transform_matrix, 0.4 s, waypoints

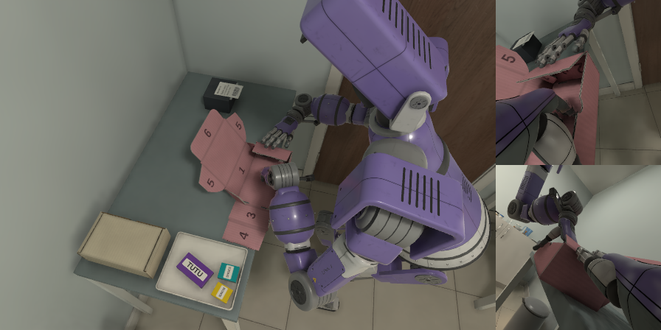R 362 -197 731, 22 68 -70, 21 67 71, 29, tips 56 104 74, 27 144 96, 4 152 103, -18 145 98. L 317 -16 755, -8 14 -99, -54 83 16, 96, tips 16 13 123, 21 -106 124, 3 -121 122, -13 -107 122. Base. Camera 235 501 1670, 18 -53 -83, -95 -32 -1
right matrix: -0.954 0.211 0.215 0.362 0.301 0.673 0.676 -0.197 -0.002 0.709 -0.705 0.731; gripper: 0.029; thumb: 0.056 0.104 0.074; index: 0.027 0.144 0.096; middle: 0.004 0.152 0.103; ring: -0.018 0.145 0.098
left matrix: -0.838 -0.539 -0.082 0.317 -0.545 0.827 0.138 -0.016 -0.007 0.160 -0.987 0.755; gripper: 0.096; thumb: 0.016 0.013 0.123; index: 0.021 -0.106 0.124; middle: 0.003 -0.121 0.122; ring: -0.013 -0.107 0.122
base: 0.000 0.000 0.000

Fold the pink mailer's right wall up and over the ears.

right matrix: -0.911 0.329 0.248 0.358 0.408 0.647 0.644 -0.192 0.052 0.688 -0.724 0.714; gripper: 0.018; index: 0.026 0.143 0.097; middle: -0.001 0.149 0.106
left matrix: -0.840 -0.531 -0.112 0.314 -0.542 0.822 0.174 -0.013 0.000 0.207 -0.978 0.747; gripper: 0.095; thumb: 0.015 0.012 0.123; index: 0.021 -0.105 0.125; middle: 0.005 -0.091 0.127
